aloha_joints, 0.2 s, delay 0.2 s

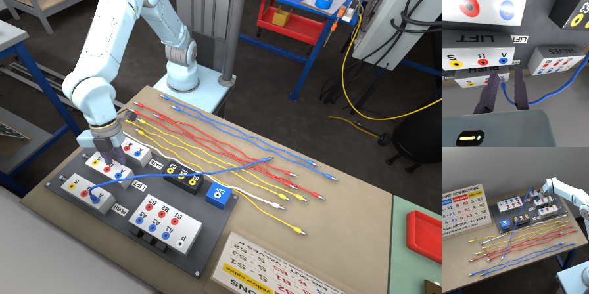R joints -7 30 6 85 0 56 -32, 644 164 116, 24 30 -92, -37 91 20, 28. Torso joints 413. Camera 833 500 665, -54 -17 -82, -43 90 9
[-0.121, 0.532, 0.113, 1.477, -0.004, 0.984, -0.551, 0.39, 0.413]

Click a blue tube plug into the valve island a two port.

[-0.276, 0.560, 0.061, 1.433, -0.060, 1.214, -0.283, 0.40, 0.413]
